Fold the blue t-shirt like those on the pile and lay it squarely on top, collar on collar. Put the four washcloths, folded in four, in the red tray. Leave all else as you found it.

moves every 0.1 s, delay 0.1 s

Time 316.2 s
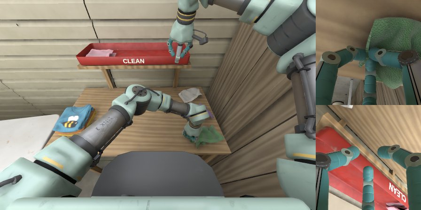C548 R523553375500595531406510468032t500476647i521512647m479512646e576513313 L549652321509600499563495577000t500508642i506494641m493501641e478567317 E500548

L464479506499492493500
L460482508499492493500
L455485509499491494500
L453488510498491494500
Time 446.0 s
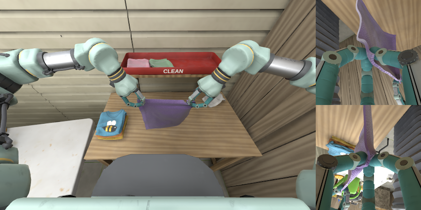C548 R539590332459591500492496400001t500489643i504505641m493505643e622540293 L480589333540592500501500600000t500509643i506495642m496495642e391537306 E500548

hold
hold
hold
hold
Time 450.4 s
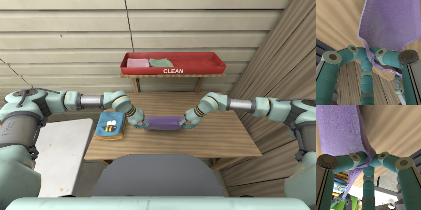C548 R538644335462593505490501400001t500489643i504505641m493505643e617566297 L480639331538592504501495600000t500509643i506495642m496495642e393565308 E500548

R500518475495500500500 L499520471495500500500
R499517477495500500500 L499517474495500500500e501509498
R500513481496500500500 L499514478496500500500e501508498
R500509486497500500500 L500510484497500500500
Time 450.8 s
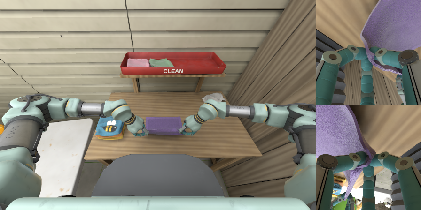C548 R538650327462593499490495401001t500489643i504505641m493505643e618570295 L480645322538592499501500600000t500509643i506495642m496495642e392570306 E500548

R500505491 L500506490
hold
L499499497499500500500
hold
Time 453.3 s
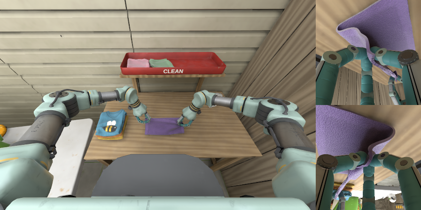C548 R539657347463592485491480402001t500489643i504505641m493505643e603575306 L481653350537592485501516599000t500509643i506495642m496495642e410574315 E500548

R500514513497500500500 L499521517
R500514511 L500521515498499500500
R500513509498500500500 L500520513498499500500
R500510507 L500516509
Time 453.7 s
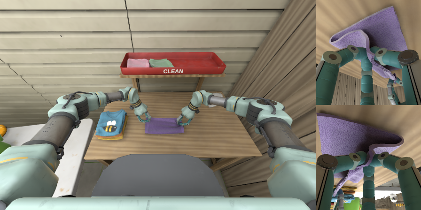C548 R539662351462591482491477403001t500489643i504505641m493505643e598578308 L481660356537591482501519598000t500509643i506495642m496495642e417579316 E500548

R500507505499500500500 L500512506499500500500
R499504502
hold
L499500499
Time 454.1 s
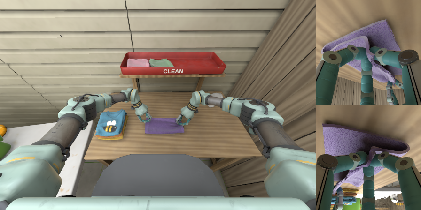C548 R539665353462591481491476403001t500489643i503505641m493505643e594580310 L481665359537591480501521598000t500509643i506495642m496495642e423582317 E500548

hold
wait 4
R499498499 L498499499
hold
hold
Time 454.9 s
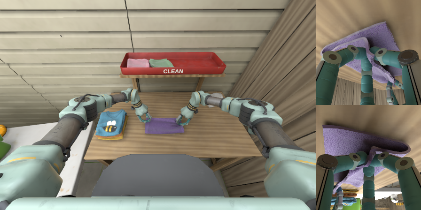C548 R539666353462591481491476403001t500489643i503505641m493505643e594581310 L481666359537591481501521598000t500509643i506495642m496495642e423582317 E500548

L499498499
R500498498
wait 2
R500499499 L499499499
R501500500 L499500499t500476483i472517473m527519473
R501501500i475482475m529482472 L499501499t500477485i473516476m525518476
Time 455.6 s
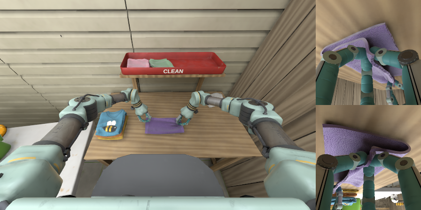C548 R539665353462591481491476403001t500489643i503505641m493505643e594581310 L481666360537591481501521598000t500509643i506495642m496495642e424582317 E500548

R501501500t500522485i477483478m527483475 L499501499t500480488i476515480m522516480
Rt500519488i480485483m524485480 L499501500t500484491i481512485m518513486
R501500500t500518490i482486485m522486482 Lt500486492i483511487m515512488
Rt500513494i488490491m516490489 Lt500490495i488508492m510509493
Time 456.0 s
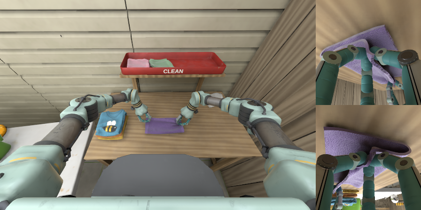C548 R539666354462591481491476403001t500489643i504505641m493505643e593581310 L481667360537591480501521598000t500510643i506495643m496495642e424583317 E500548

R502499500t500501500i501497500m502498498 L498499499t500501500i500501499m498502500
Rt500493503i511503505m492504503 Lt500508502i508496503m489497503
Rt500491503i514505505m489505503 L498499499t500509502i510495503m487495504
R501499499t500490502i516506504m488506503 Lt500510503i512494504m486494504
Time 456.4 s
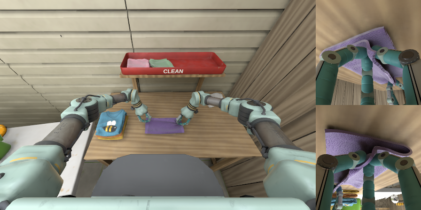C548 R540667354462591481491476403005t500487645i506506643m492505644e593581310 L481667360537591480501521598005t500513645i508495644m493495643e425583317 E500548

Rt500495501i509504502m493504502 L499498499t500506501i507496502m492496502
R501499500t500497500i508503501m496503501 Lt500504500i505498500
Ri505502501m498501500 L499498499i502499500
hold
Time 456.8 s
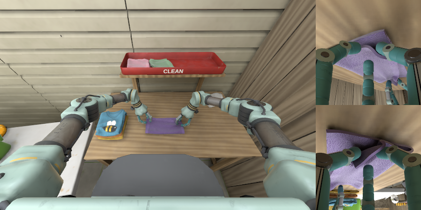C548 R540667355462591481491476403028t500478647i519511647m481511647e593581310 L480667361537591480501521598028t500522647i519489647m481489647e425583317 E500548

Rt500497500i505502500m498501500 Lt500502500i502499500m498499500
Li502499500
R500498499i504502500 L499498498m498499500
hold
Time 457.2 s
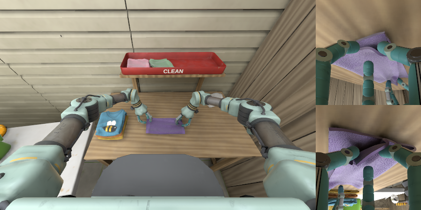C548 R540667355462591481491476403035t500475647i524513647m479512647e593581310 L480667361537591480501521598033t500525646i521488647m479488647e425583317 E500548

hold
R500499499i501500500
Ri500499500
Ri499499500
hold
Ri499499500
hold
R501497499i499499501 L498498499
R505495501 L495496501
R510492504i499499500 L491492504
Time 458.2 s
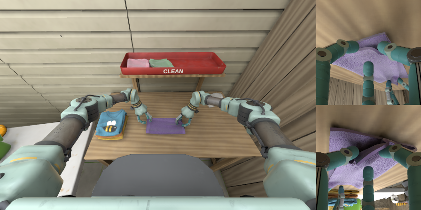C548 R540667355462591481491476403035t500475647i523513647m479512647e592581310 L480667361537591480501521598033t500525646i522488647m478488647e425583317 E500548

R515489506i499499500 L487488506
R515485507 L486485506500499501500
R512482507501500499500 L488482503501497501500
R507478507503499497500t500499500i501501500m498501500 L492479499502494502500t500502500i501499500m499499500
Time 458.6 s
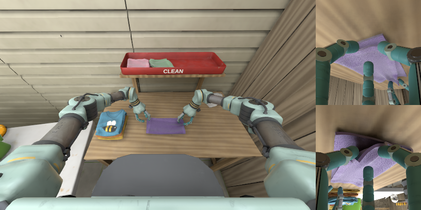C548 R544664357462591481491476403034t500475647i522512647m479512647e594580310 L477664363537591481501521598033t500525646i522488647m478488647e423581317 E500548

R502475505506499496500 L496476494504489504500
R497474503508498495500t500498500i502501500 L501474488506485505500t500502500i502499500m498499500
R494473502510498494500 L503473483506483505500
R491475501510498494500t500498500i502501500m498501500 L506474480506482505500t500502500i502499500m498499500
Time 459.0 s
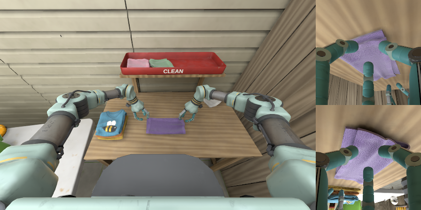C548 R546657359466593485492481402036t500474647i523513647m477513647e597574310 L475658362535593487490517598036t500527646i523487647m477487647e415576316 E500548

R491476502509498494500 L507477480506482505500t500501500
R490480502507498494500 L508480480505481505500t500502500
R489482503504498494500t500499500 L509482481503481505500t500501500
R488485503502498494500t500498500i501501500m499501500 L511485481501480506500t500502500i501499500m499499500
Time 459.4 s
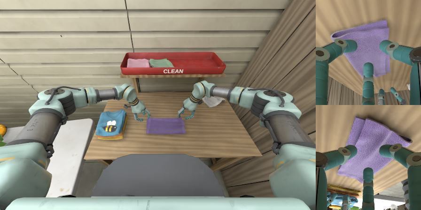C548 R544650361473596494493492401040t500472647i524514647m476514647e599568311 L477650357531595501470509595040t500528646i524486647m476486647e407569315 E500548

R488487503500498494500 L513487482500480506500t500501500
R488488503500498494500i502501500m499501500 L514489482499481506500t500501500i502499500m498499500e513489508
R488490503500498495500 L514491484499483505500
R490493503500499496500 L513493486499486504500
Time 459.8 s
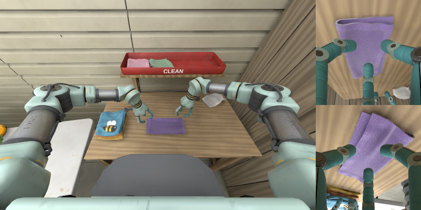C548 R540646362479598495495493400043t500470647i525515647m475515647e595564314 L480646352524597508450505586043t500530646i525485647m475485647e407565316 E500548

R492495502500499497500 L510495488500489503500
R494497501500499497500 L507496491500492502500
hold
hold
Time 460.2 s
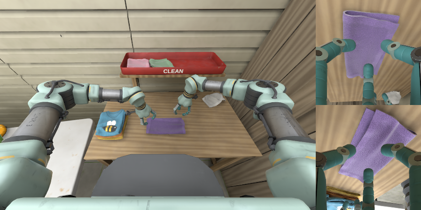C548 R538644363483598494496493400044t500470647i526515647m474515647e591562316 L484644348519598510438504578044t500530646i526485647m474485647e411563317 E500548

hold
L500499499
hold
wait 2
R496499499 L505499497500499501500
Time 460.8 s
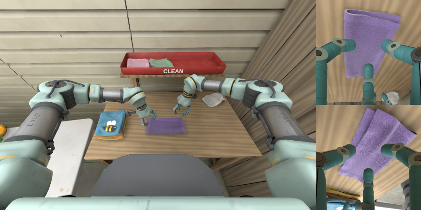C548 R537644363484599494496494400044t500470647i526515647m474515647e590562316 L484644348518598510437504577044t500530646i526485647m474485647e411563318 E500548

R492499499 L510499495500498501500
R485500500500500499500 L518500492499496502500
R480501500501500498500 L525501490499495502500
R475503501501499497500 L531503489499494503500
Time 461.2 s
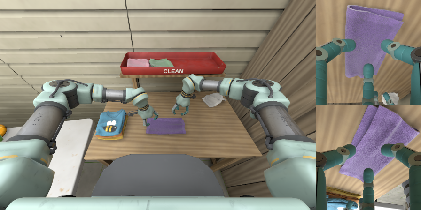C548 R534645364485599494496494400044t500470647i526515647m474515647e589562317 L488645346517598510435503576044t500530646i526485647m474485647e414564319 E500548

R473505501501499496500 L534505487499493503500
R472507501501499496500 L535507487499492503500
R473508501501499496500 L533509487499491503500
R475510501501499496500 L531510488499491503500
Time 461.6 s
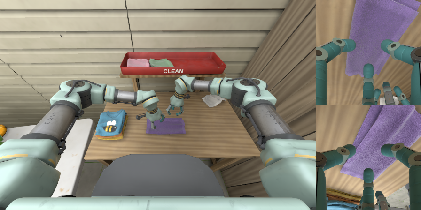C548 R526647365489599495497495400044t500470647i526515647m474515647e580563320 L499647343513599510429502570044t500530646i526485647m474485647e424566321 E500548

R477512500500499496500 L528512489499492504500
R479514500500499496500 L525514490499492504500
R482515500 L522515491499492504500
R484515500501499497500 L519516492499491503500
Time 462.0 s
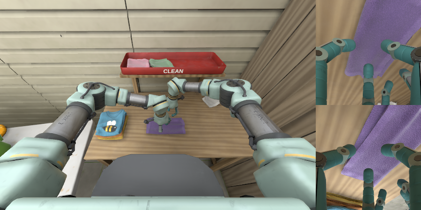C548 R519651365493600495498495400044t500470647i526515647m474515647e571566322 L507651340507599510422500563044t500530646i526485647m474485647e436569323 E500548

R487516500501499496500 L516516493499491503500
R490517499501499496500 L513517495500492503500
R492518499501499496500 L509517496500492503500
R495518499501500497500 L506519497499493503500
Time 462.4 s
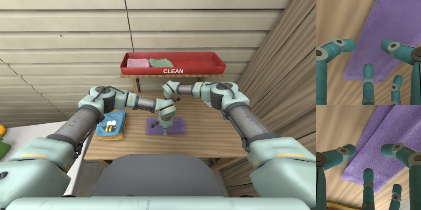C548 R515657366497600495499495400044t500470647i526515647m474515647e563569322 L513657338503600509417497555044t500530646i526485647m474485647e445573322 E500548

R497520499501500498500 L503520498499495502500
R499521498 L501521498
R500521499 L500521499
R500518498 L500518499
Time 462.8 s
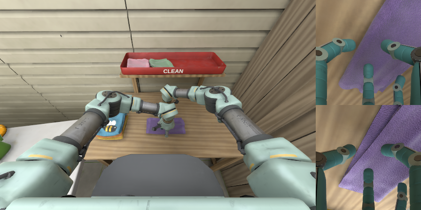C548 R514664366499600496499496400044t500470647i526515647m474515647e559574322 L514664337500600508414496551044t500530646i526485647m474485647e449578321 E500548

R500513498 L500514499
R499507498 L499508499
hold
R500500499
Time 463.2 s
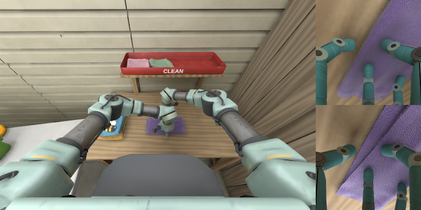C548 R514668366499600496499496400044t500470647i526515647m474515647e557577321 L514669337500600508414496551044t500530646i526485647m474485647e450582320 E500548

hold
Ri499500499
hold
L500499499
R500500498 L500500499
L500501499
R500501498m499500500 L500502499
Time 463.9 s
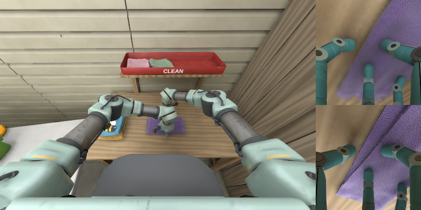C548 R514669366499600496499496400044t500470647i526515646m474515647e557578321 L514669337500600508414496551044t500530646i526485647m473485647e450582319 E500548

Rm499500499 L499503500
L499503500
R500500498i501500500 L499503500
hold
